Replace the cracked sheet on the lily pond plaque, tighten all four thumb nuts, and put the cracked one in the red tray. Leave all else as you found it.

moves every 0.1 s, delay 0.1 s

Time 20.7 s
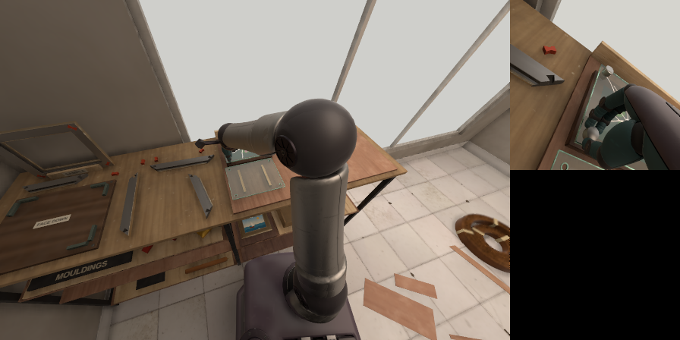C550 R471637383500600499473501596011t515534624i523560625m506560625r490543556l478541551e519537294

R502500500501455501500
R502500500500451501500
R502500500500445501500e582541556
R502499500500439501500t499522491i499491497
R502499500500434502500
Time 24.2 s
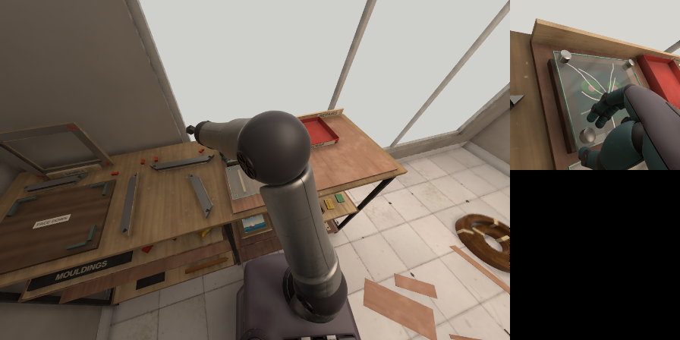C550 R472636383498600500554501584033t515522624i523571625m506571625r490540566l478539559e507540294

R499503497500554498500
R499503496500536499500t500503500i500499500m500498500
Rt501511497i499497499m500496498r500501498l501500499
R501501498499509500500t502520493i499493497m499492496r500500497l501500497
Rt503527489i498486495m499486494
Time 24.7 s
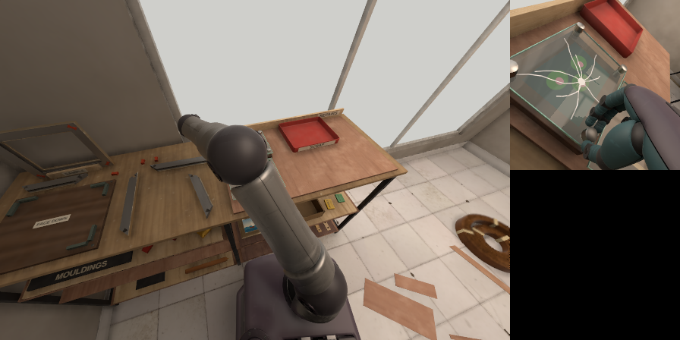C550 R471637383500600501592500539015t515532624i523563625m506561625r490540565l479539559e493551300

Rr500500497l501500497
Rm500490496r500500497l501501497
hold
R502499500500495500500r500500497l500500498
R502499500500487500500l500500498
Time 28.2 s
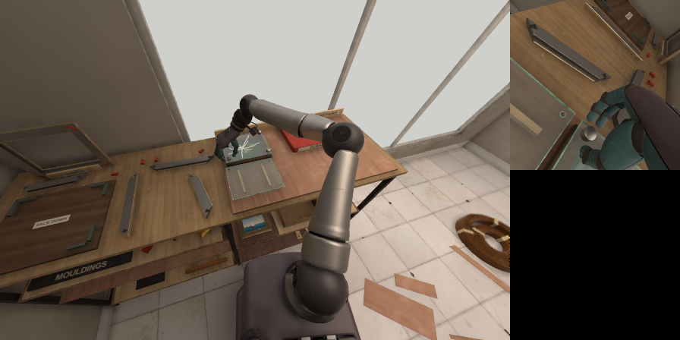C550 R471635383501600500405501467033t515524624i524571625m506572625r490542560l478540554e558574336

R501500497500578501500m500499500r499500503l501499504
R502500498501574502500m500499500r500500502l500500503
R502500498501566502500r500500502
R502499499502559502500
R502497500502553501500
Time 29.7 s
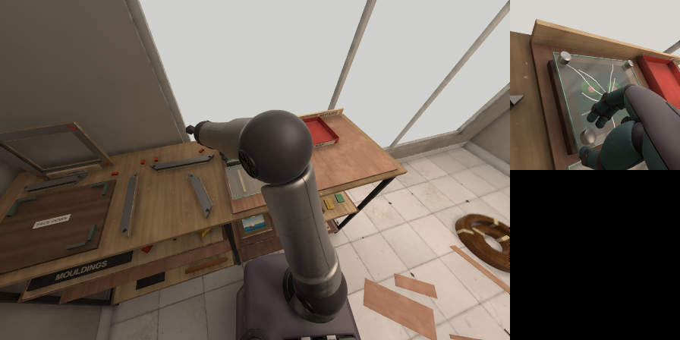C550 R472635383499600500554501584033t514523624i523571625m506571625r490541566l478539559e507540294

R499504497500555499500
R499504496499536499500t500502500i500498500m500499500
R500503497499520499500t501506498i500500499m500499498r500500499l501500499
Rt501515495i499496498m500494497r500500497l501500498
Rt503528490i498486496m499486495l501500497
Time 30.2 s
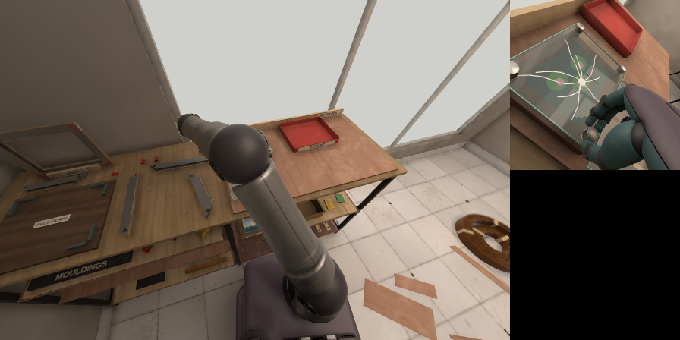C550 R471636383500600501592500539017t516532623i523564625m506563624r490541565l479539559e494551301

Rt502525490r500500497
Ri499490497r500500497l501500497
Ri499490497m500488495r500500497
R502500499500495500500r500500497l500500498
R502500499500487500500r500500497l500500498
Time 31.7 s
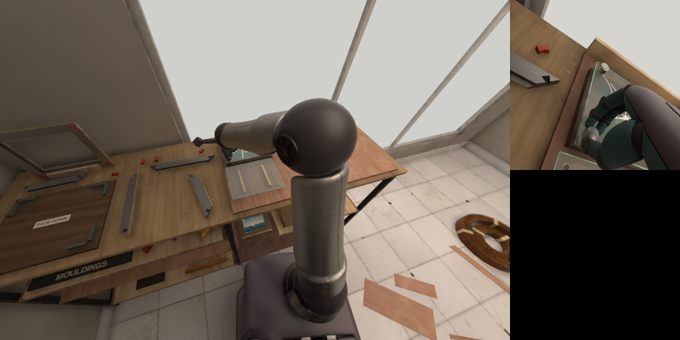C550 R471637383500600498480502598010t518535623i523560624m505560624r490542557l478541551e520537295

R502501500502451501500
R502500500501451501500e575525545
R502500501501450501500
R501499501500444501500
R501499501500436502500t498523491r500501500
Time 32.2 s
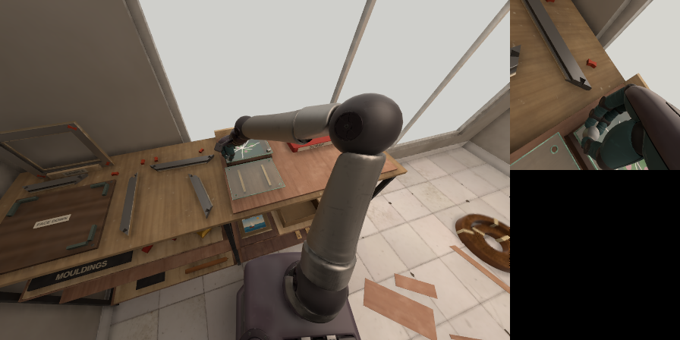C550 R471637383502600499425502566010t517535623i523560624m505560624r490542556l478542551e543542308

R501498501500428502500
R501498501500424503500
R501498502500422503500
R501499501500422502500
R501499501500432502500
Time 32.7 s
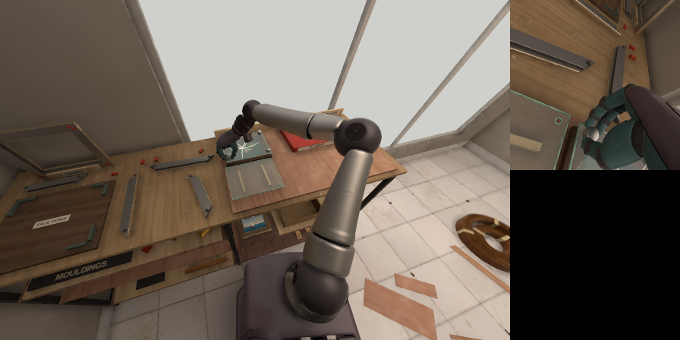C550 R471636383501600500402501480010t517535623i523560624m505560624r490543556l478542550e562568331

R501500500500446501500t498521492m500491496
R500499500499465501500t499509497i499496499m500496499
R500499500500480501500t500499500i500501500m500501500
R500498499500496500500t500497500i500502500m500502500
R500497499500510500500t500495500i500504500m500504500
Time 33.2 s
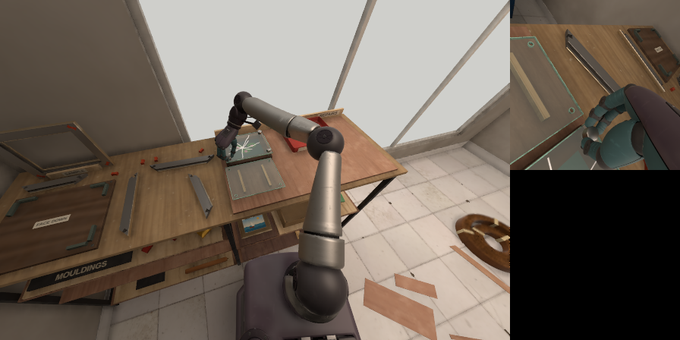C550 R472636383500600500429500429013t517533624i523562625m505561624r490543556l478542550e550582342

R501496499500530500500t499490500i500509500m500509500r500499502l500499501e527484487
R501496499500549500500t498491500i500510500m501509500r500499504l501498505e541471475
R502496498500564501500t498494501i500505501m501505501r500497505l500498504
R502497497500573501500r500498506l501499506
R501498497500576501500r500500504
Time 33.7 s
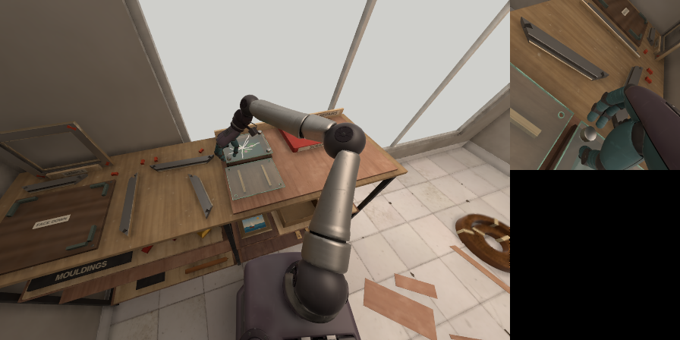C550 R471635383501600500404501471033t515523624i523572625m506571625r490541560l478540555e559575336

R501500497500577501500i500499500r500501503l501499504
R501501498501572501500r500500502l500500502
R501500499501565502500
R501498499502559502500r500499501l500500501
R501496500502554501500r500500501
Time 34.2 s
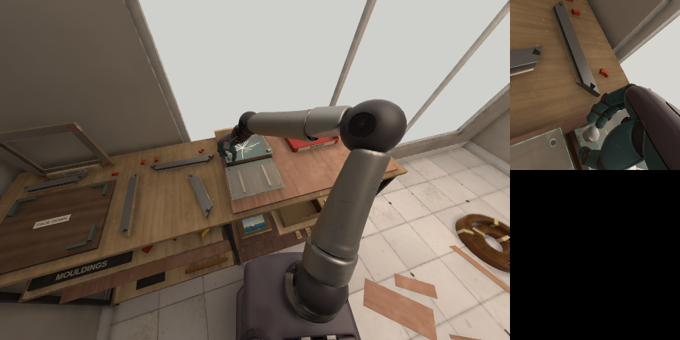C550 R471637382501600498421502561033t515523625i523571626m506571625r490540565l479539559e553548314

R501495500502550501500
R502494500502548501500
R502495500502549501500
R501495500502553500500e445499475
R500495500502559500500
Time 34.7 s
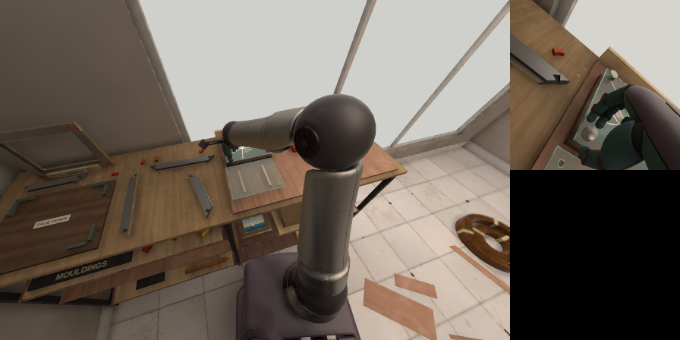C550 R472636382500600498475501597033t515523625i523571626m506570625r490540566l479539560e526537296

R499496501502566499500
R499497501501572499500
R499498500501575499500
R499500499501575499500t500506500i500494500m500495500
R499502497500564499500t500503500i500498500m500499500
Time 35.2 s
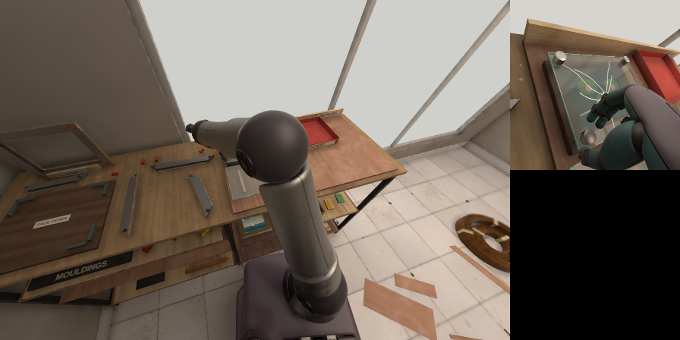C550 R472635384499600500559501581032t515523625i523571626m506570625r490540566l479539560e506541295

R499504496500549499500t501512497i500494498m500495498r500500499l500500498
R500503497499531499500t500505500i500494500m500495500r499500500l501500500
Ri500496500m500496500
Rt500495501i500497501m500497501r500500501l500500501
Rt500501500i500499500m500499500
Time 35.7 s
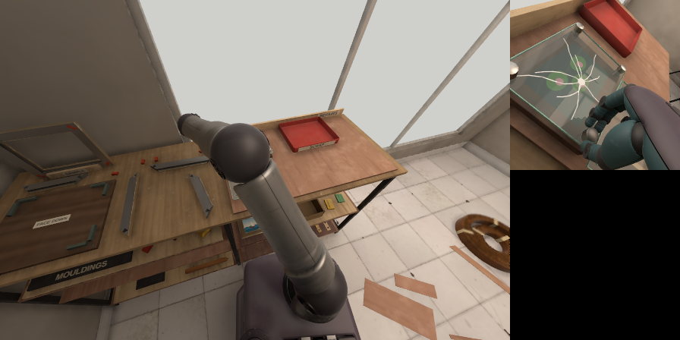C550 R471636383500600500592500539018t515531624i523563625m506564625r490540566l479539560e494551302

Rt501514496i499493498m500494498r500500498l500500498
Rt502525492i498489496m500490496r500500497
R501500499500499500500t502525490i498488495m500489495l501500497
R501499499500493500500t502521492i499489496m500491496r500500497l501501497
R502499499500483500500t502522491i499488496m499490495r500500497
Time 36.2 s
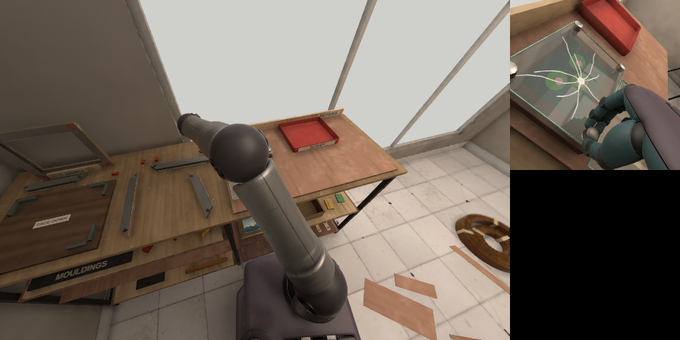C550 R471636383500600500592500538011t516534624i523560625m506560624r490540563l479539557e494551302

R502499499501465500500t502525490i498488496m499489495r500500497l501501498
R502499499501447500500r500500497l500500498
R502499499501434500500l500500498
R502499498500427500500t502526489r500501497l500500498
R502499498500427500500
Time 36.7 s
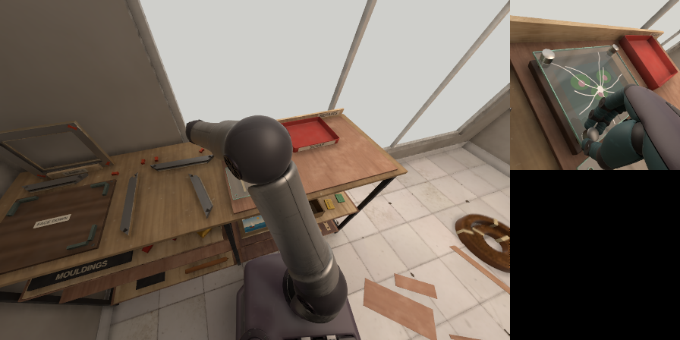C550 R471636383499600500558500581011t516533624i523559625m506560624r490540559l479540553e502544296

R502500498501429500500t502525490m500491496r500501498l500501498
R503500498501435500500
R503500499502442500500e556495516
R503500499502448500500t501523491r499501499l500501499
R503500499501451501500
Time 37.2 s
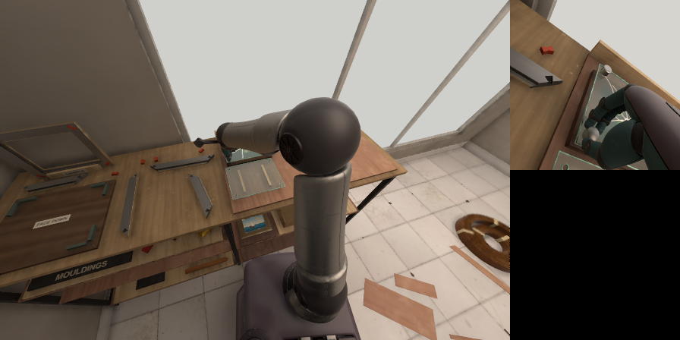C550 R471637383500600499475501597011t516534624i523560625m506560624r490541557l478541551e521537295

R503500500501452501500
R502499500500451501500t501522491r500501499
R502499500500449501500
R502499500500442501500t501523491
R502498501500434502500t501524490m500490496
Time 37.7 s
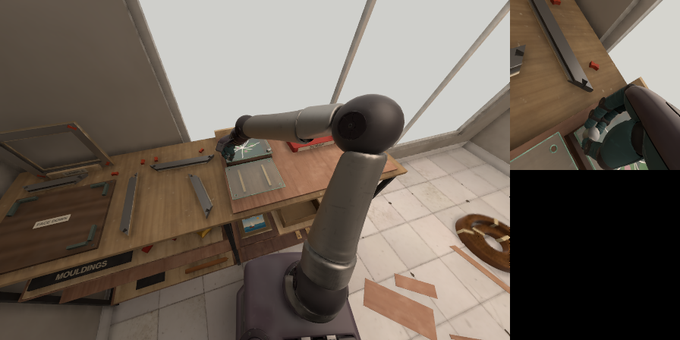C550 R471637383502600500422502563011t516534624i523559625m506560624r490543556l478542551e545543309

R502498501500427502500t501525490
R502498501499424503500
R502498501499422502500
R502499501499424502500t501524491
R502499501499436501500t501522491
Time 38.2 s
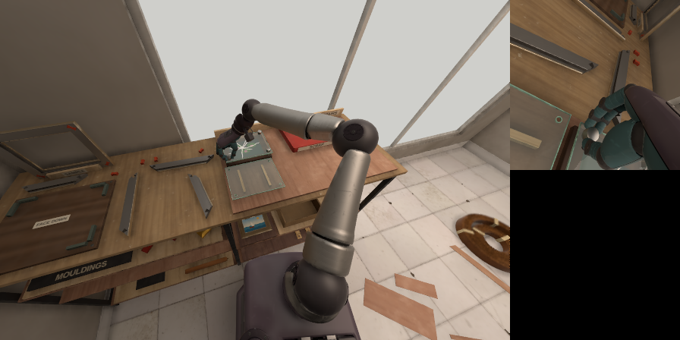C550 R471636383501600501404501473011t516534624i523560625m507561625r490543555l478542551e561569332

R501499500499452501500t500516494i499491497m499492497
R501499500499470501500t500506498i500497499m500497499
R501498500499485500500t500499500i500501500m500501500
R501498499499501500500t500497500i499503500m500503500
R501496499499516500500t500495500i499505500m500505500e515495495
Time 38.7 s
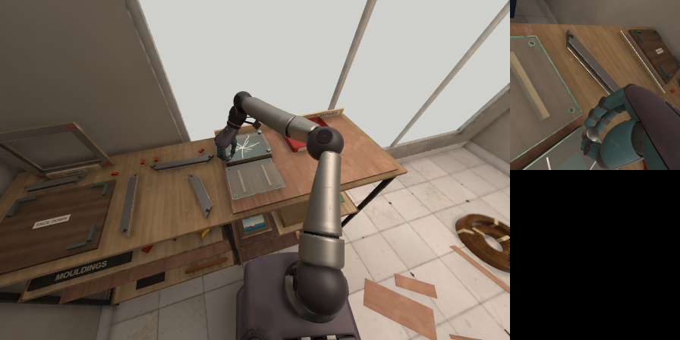C550 R471636383500600501430500429014t516533624i524562625m506562625r490543555l478542551e550582342

R502496499500536500500t499490500i500510500m500510500r500499504l500498504e533481484
R502496498500554500500m500507500l500499503e543466471
R502497498500567500500t499495500i500505500r500498507l501498506
R501498497500574501500r500499503l501499502
R501499497500577501500i500499500r500500502l500500502
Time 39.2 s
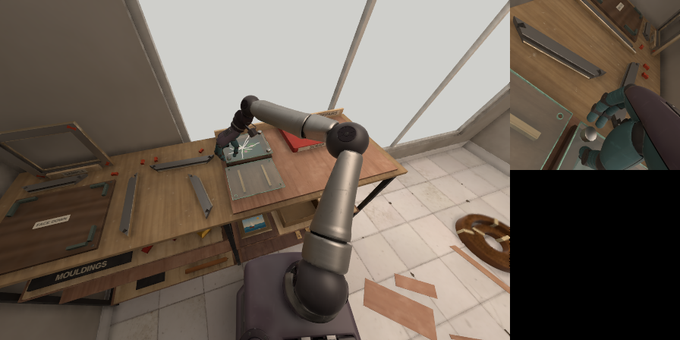C550 R471635383501600501403501477033t515523624i523571625m506571625r490541561l478540555e560574335

R501500497500577502500r500500502l500500502
R501500498501571502500
R502499499501564502500r500500502
R502498500502557501500r500500502l501500502
R502496500502552501500r500500502
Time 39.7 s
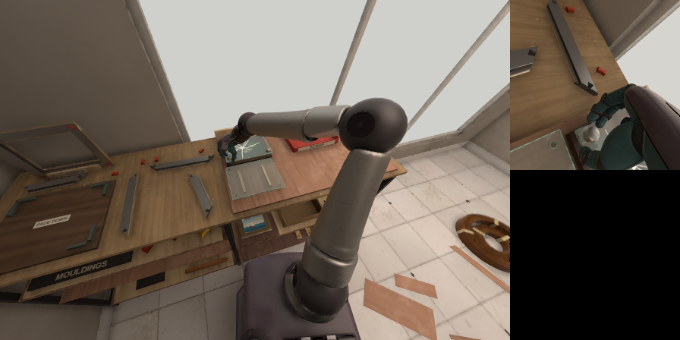C550 R471636382501600499424502565033t515523624i524570625m506571625r490541564l478539558e551546313

R501495500502549501500
R501494500502547501500
R500494500501550501500e443494470
R500495500502555500500e446501478
R500495501502562500500
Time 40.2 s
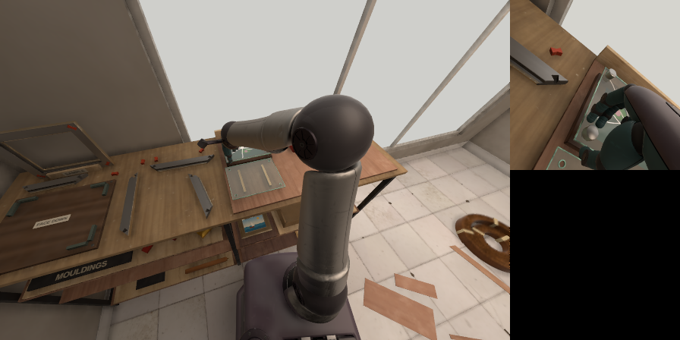C550 R471636382499600498478502598033t515523624i524570625m506571625r490541566l479539559e525536296

R500496501502568499500
R500497501502573499500
R500498500501576498500
R500500499501573498500t500507500i500492500m500492500
R500502498500561498500t500501500i500499500m500499500
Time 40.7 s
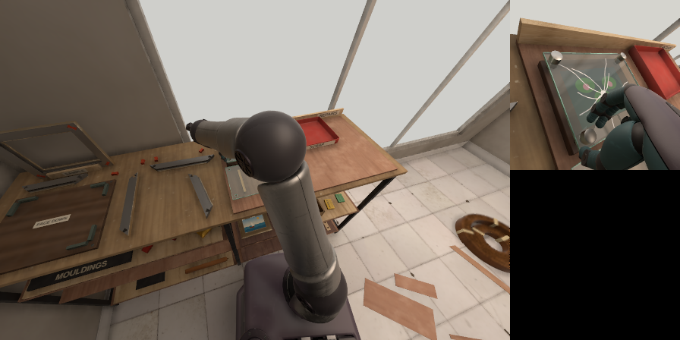C550 R472635384498600500564501577032t515523624i524570625m506571625r490541566l479539559e506542295

R499503497500544499500t501509499i500495499m500496499r500500499l500500499
R500502497500526499500t500503500i500495500m500496500r500499500l500499500
Ri500496500m500496500
Rt499501501i500496500m500497501r500500501l500500501
Rt500502501i500497500m500496501
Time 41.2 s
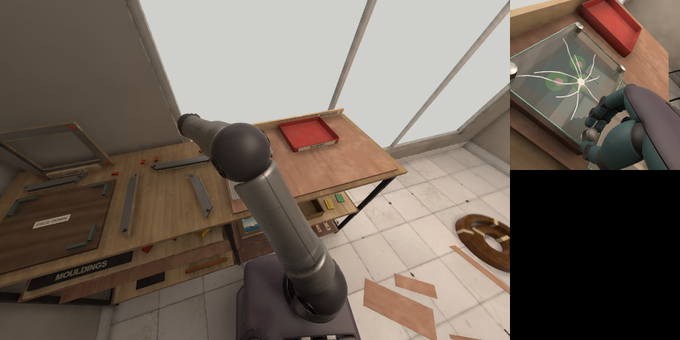C550 R471636383500600501592500539018t515530624i524562625m506564625r490540566l479539559e495551302

Rt500503500
Rt501506498i500497499m500497498l500500499
R501499499500498500500t501512496i499494498m500496497r500500497l501500497
R501499499500490500500
R501499499500478500500t501514496i498493498m500495498r500500497l501501497
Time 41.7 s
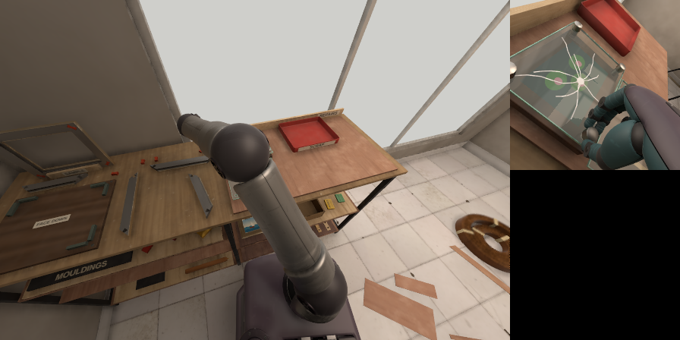C550 R471636383500600500592500539013t515533624i524560625m506560624r490540565l479539558e494551302

R502498499500459500500t501516494i498492497m499494497r500500497l501500497
R502498499500443500500t501517494i498491497m499493497r500500497
R502498499500431500500t501518494i499490497m500492497r500500497l500500498
R502498498500426500500t502521492i499489496m500491497r500500497l500500498
R502498498501427500500t502524490i498488495m500491496l500500498
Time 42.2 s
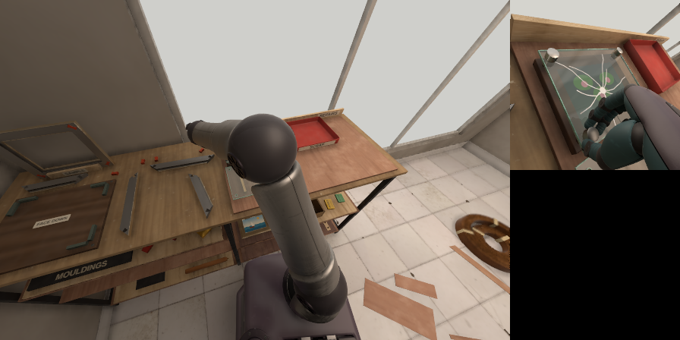C550 R471636383500600499553501585011t515533624i523559625m506559624r490540560l479539554e503543296

R502499498501431500500t502526489i498488495m499490495r500501497l500501498
R502498498501437500500
R502498499501444501500t501525490i498487495m500490496l500501499e558496519
R503498499501449501500t501524491i497487495r499501499l500501499
R502498500501451501500
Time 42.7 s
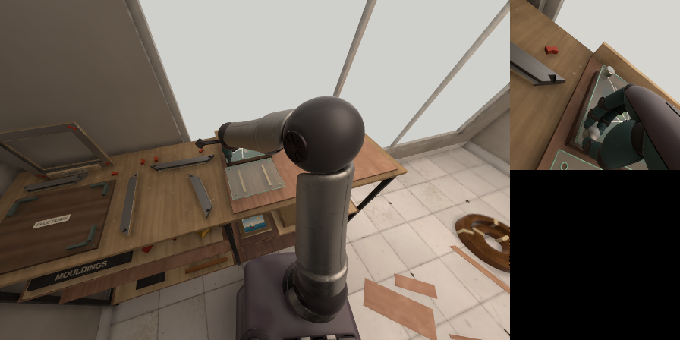C550 R471637383501600499471501596009t516535623i525559625m506559624r490541557l479541552e522537295

R502498500501451501500t501521492i497488496r500501499l500501499
R502498500501450501500t501518493i497490496m500492496r500502499
R502498500500446502500t500515495i498492497m500494498
R502497500500439502500t500513496i498493498m500495498
R502497501499431502500i498492498m500494498
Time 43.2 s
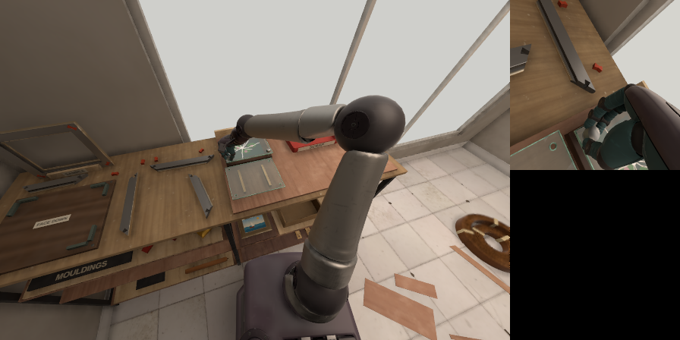C550 R471637383502600500418502558010t515534624i524559625m506560625r490543556l478542551e547544310

R502497501499426502500e540585567
R502497501499423502500
R503498501499422502500t501513495i499493497m500495498
R502498501499428502500t501511497i499494498m500497499
R502498500499442501500t500509497i499494498
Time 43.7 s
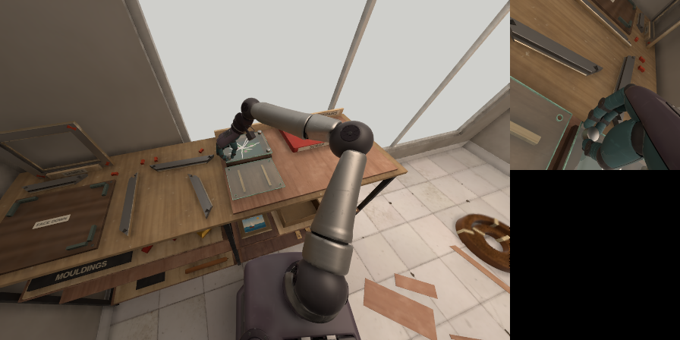C550 R471636383501600501406502466011t515534624i524559625m506560625r490543556l478542551e561572334

R502498499499459501500t500505499i499497499m500498499
R502498499499476500500t499500500i500499500m500499500
R502498499499492500500t500498500i500501500m500501500
R502496499499507500500t500496500i500504500m500504500
R502495499499524500500t500491500i500510500m500509500r500499502l500499501
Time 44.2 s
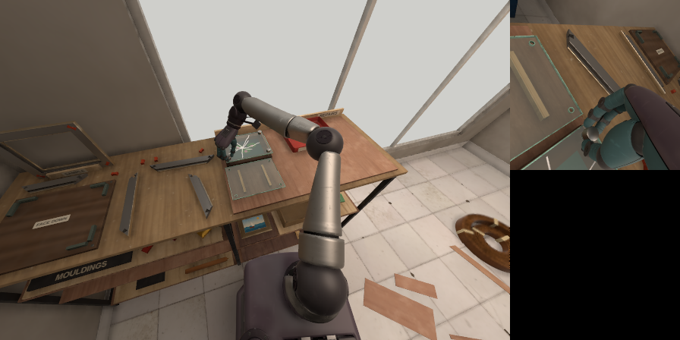C550 R471636383500600501430500429015t515532624i525561626m506562626r490543556l478542551e550582342

R502495499500544500500t500491500i500511499m500510499r500498504l500498504e537475479
R501496498500560500500t500494500i499507499r500497505l500499503
R501498497500571501500i499502500m500502500r500499506l501499505
R501499497500576501500
R501500497500577501500r500501503l500500503
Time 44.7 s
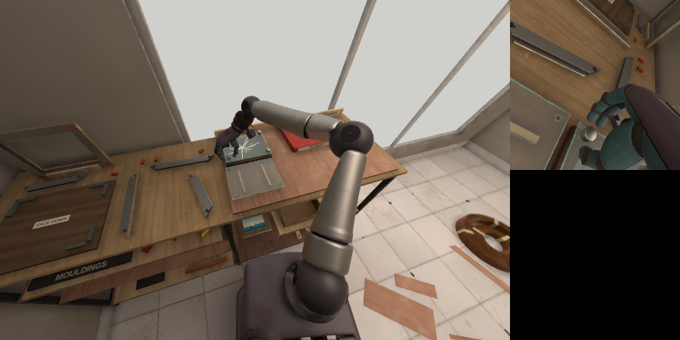C550 R471635383501600501401501485033t515523624i524572625m506572625r490541562l478540555e561572334

R501501498500574502500r500500502l500500502
R502500499501568502500r500500502l500500502
R502499499501561502500
R502497500502555501500r500499501
R501495500502551501500
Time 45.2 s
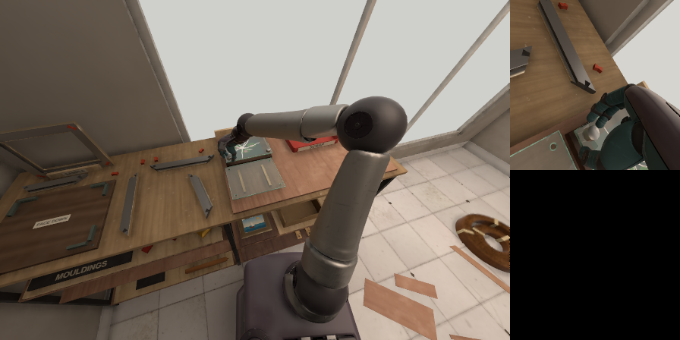C550 R471636382501600498427502569033t515523624i524571626m506571625r490541565l478540559e549545311

R501494500502549501500l501499501
R501494500502550501500
R501495500502554501500e443497473
R500495500502559500500
R500496501502565499500
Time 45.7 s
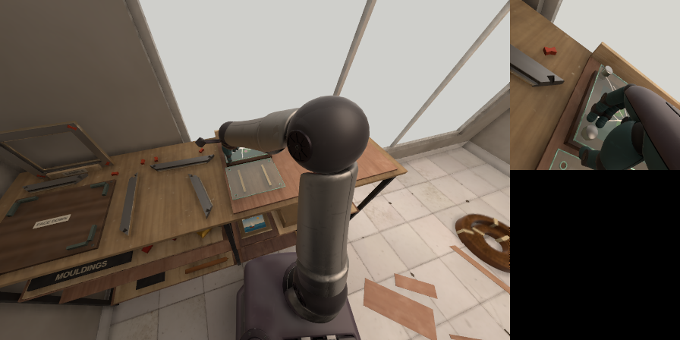C550 R471636382499600498486502599033t515523624i524571626m506571625r490540566l479539560e523536295

R500496501502571499500
R500498500501575499500
R500499499501576499500t500501500i500497500m500498500
R499501498501567498500t500509500i500491500m500491500
R499503497500553498500t501508499i500495499m500496499r500500499l500500499
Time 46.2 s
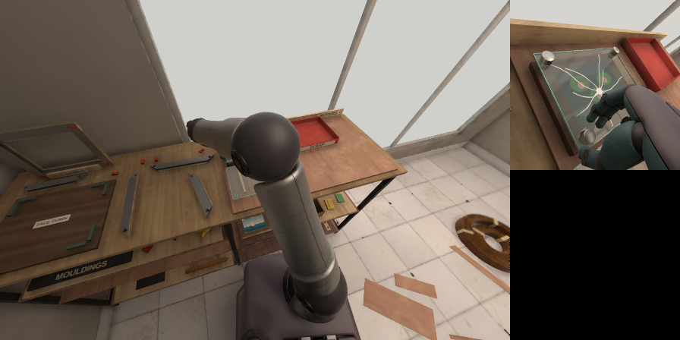C550 R472635383498600500571501570031t515524624i524570626m506570625r490540566l479539560e504543297

R499503497500534498500t500505500i500494500m500495500r500501500l500501500
R500502498500519499500t500502500i500495500m500495500r500500501
Rt500497500i500496500m500496500r500500501
Rt500502499m500498499
R501499499t501513497i499494498m500495498r500500497l500500498
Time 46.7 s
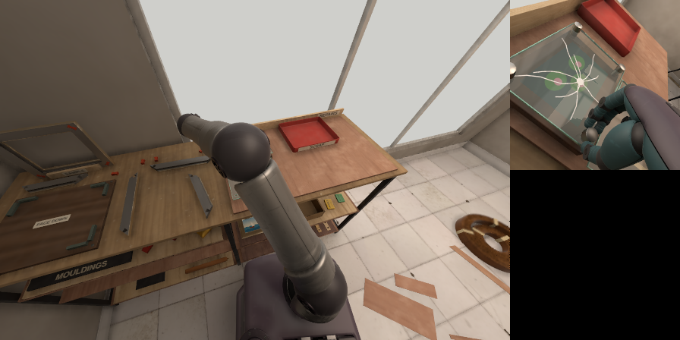C550 R471636383500600501592500538017t515529624i524561625m506561625r490540566l479540560e495551302

Rt502523493i498490496m500492496
Rt502519494r500500497l501500497
R502499499500494500500i498490497m500493497r500500497
R502498499500486500500r500500497l501500498
R502498499500469500500t502518494r500500497l500500498
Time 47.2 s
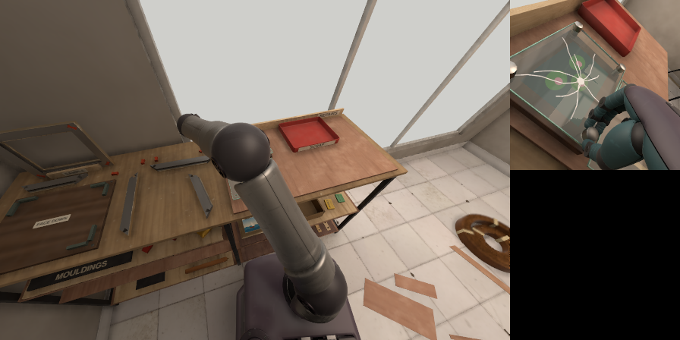C550 R471636383500600501592500540012t515533623i523560625m506559624r490540562l479540556e495551302

R502499499500451500500t502517495r500500497l500500498
R502499499500437500500l500500498
R502499499500429500500t502517494r500501497l500501498
R501499498500429500500t502520492i499490496l500501498
R501499498501431500500t502523491i498488495m499493497l500501498
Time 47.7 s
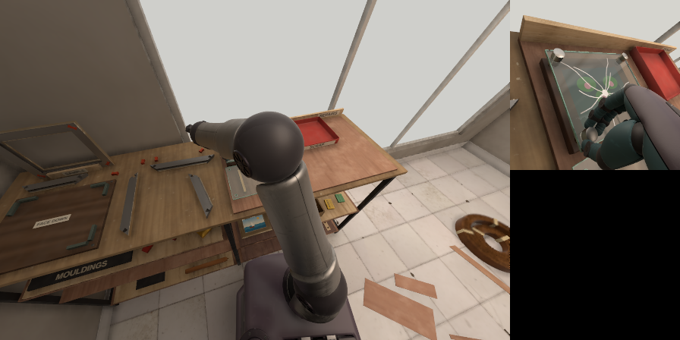C550 R471636383500600499546501589011t516532624i523559625m506558624r490540558l479540553e505542296

R501499498501435500500t502526490i498487495m499492497r499501499
R502499498501441501500t502525490l500501499
R502499498501447501500t502524490i498485494m500491496r500501499l500501499e557499521
R502499499501451501500r500501499
R502499499501452501500t502522492i497486495m500491496
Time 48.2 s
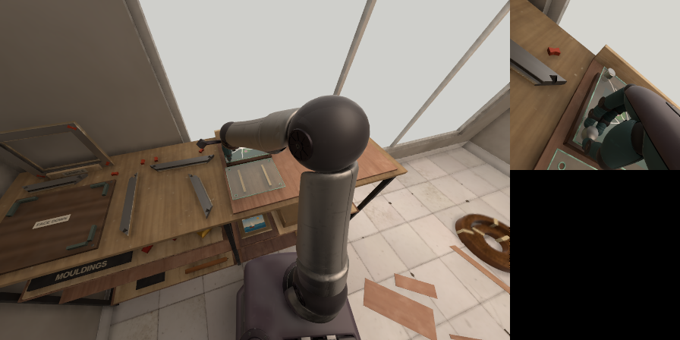C550 R471636383500600499467501594010t516534623i525560625m506559624r490542557l478542551e524537296

R502499499500452501500
R501499499500450501500t502520492m499492496r500501499
R501499499499443501500t502518493i498487496
R502498499499438502500t502517494i498488496m500493497
R503498500499443502500t503519493i498487495
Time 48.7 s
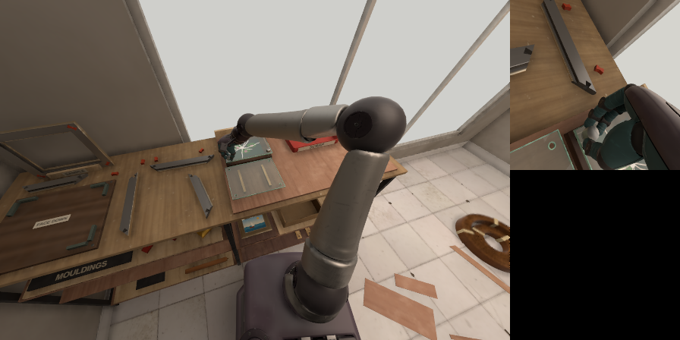C550 R471637383502600500416502554010t515534623i524560625m505559624r490543556l478542551e549545312

R503497500500455503500t503520492i497488495m500492497e536556543
R502495499500471502500t502519492
R502493499
R501489499t502521492i497486495m501490496
R501487499t502521491i497485494m501490495
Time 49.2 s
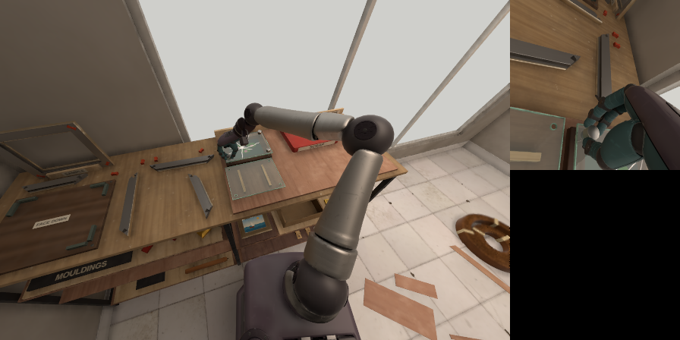C550 R471635383500600501400500508010t516535623i524560625m505559624r490543556l478542551e564563326

R501486499t502522491
R501486499t502521491
hold
hold
hold
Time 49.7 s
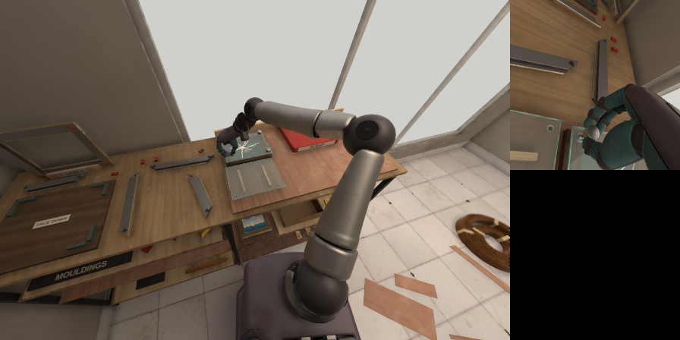C550 R472631383500600501400500507009t516535623i525560625m506559624r490543556l478542551e564562326

hold
hold
R507492498500502500500
R517487495500505500500
R538486491500510500500
R559491486500516500500
